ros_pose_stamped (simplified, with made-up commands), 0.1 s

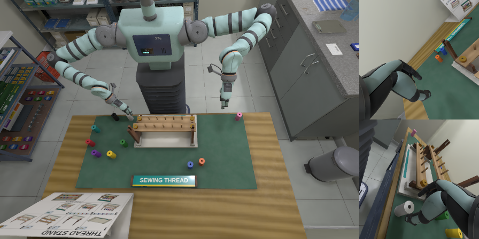R 331 -187 92, 0 0 -100, 50 87 0, 34, tips 13 7 104, 13 71 105, 5 37 62. L 397 340 267, -1 0 -100, -100 0 1, 20, tips 13 -17 105, 13 -61 105, 5 -37 62. Base. Camera 830 178 913, -48 -5 -88, -1 100 -5
right_pose: {position: {x: 0.3307, y: -0.1871, z: 0.0923}, orientation: {x: -0.260, y: -0.966, z: 0.002, w: 0.001}}
right_gripper: {position: 0.0339}
right_thumb: {thumb_x: 0.0127, thumb_y: 0.0075, thumb_z: 0.1044}
right_index: {index_x: 0.0132, index_y: 0.0712, index_z: 0.1050}
right_middle: {middle_x: 0.0051, middle_y: 0.0368, middle_z: 0.0622}
left_pose: {position: {x: 0.3965, y: 0.3395, z: 0.2674}, orientation: {x: 0.707, y: -0.707, z: -0.001, w: 0.002}}
left_gripper: {position: 0.0195}
left_thumb: {thumb_x: 0.0130, thumb_y: -0.0171, thumb_z: 0.1046}
left_index: {index_x: 0.0129, index_y: -0.0614, index_z: 0.1052}
left_middle: {middle_x: 0.0055, middle_y: -0.0370, middle_z: 0.0619}
base: {forward: 0.0000, left: 0.0000, turn_left: 0.000}

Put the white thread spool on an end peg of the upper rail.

right_pose: {position: {x: 0.3317, y: -0.1869, z: 0.0700}, orientation: {x: -0.259, y: -0.966, z: 0.002, w: 0.001}}
right_gripper: {position: 0.0179}
right_thumb: {thumb_x: 0.0127, thumb_y: 0.0205, thumb_z: 0.1044}
right_index: {index_x: 0.0132, index_y: 0.0582, index_z: 0.1050}
right_middle: {middle_x: 0.0051, middle_y: 0.0368, middle_z: 0.0623}
left_pose: {position: {x: 0.3965, y: 0.3392, z: 0.2674}, orientation: {x: 0.706, y: -0.708, z: -0.002, w: 0.002}}
left_gripper: {position: 0.0196}
left_thumb: {thumb_x: 0.0127, thumb_y: -0.0165, thumb_z: 0.1045}
left_index: {index_x: 0.0129, index_y: -0.0611, index_z: 0.1052}
left_middle: {middle_x: 0.0054, middle_y: -0.0371, middle_z: 0.0616}
base: {forward: -0.0001, left: 0.0000, turn_left: 0.000}
